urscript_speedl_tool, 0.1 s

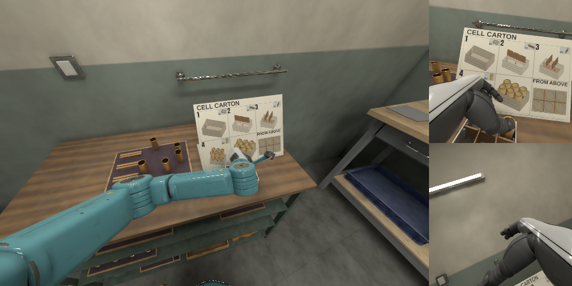R 47 -47 269, -84 26 47, 37 -34 86, 96, tips 15 -12 123, 21 106 124, 4 106 125. L 132 432 384, 58 68 44, 60 0 -80, 28, tips 15 -17 125, 15 -77 126, 7 -44 69. Base. Camera 545, 0 67 74, 100 0 0

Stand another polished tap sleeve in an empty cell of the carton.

speedl(in_tool([0.000, 0.000, 0.000, 0.00, 0.00, 0.00]), a=5) # right
rq_move(0) # right
set_thumb([0.000, 0.000, 0.000]) # right
set_index([0.000, 0.000, 0.000]) # right
set_middle([0.000, 0.000, 0.000]) # right
speedl(in_tool([-0.129, -0.135, -0.135, -0.13, 0.02, 0.12]), a=5) # left
rq_move(174) # left
set_thumb([0.000, 0.000, 0.000]) # left
set_index([0.000, 0.000, 0.000]) # left
set_middle([0.000, 0.000, 0.000]) # left
set_base([0.000, 0.000, 0.00])
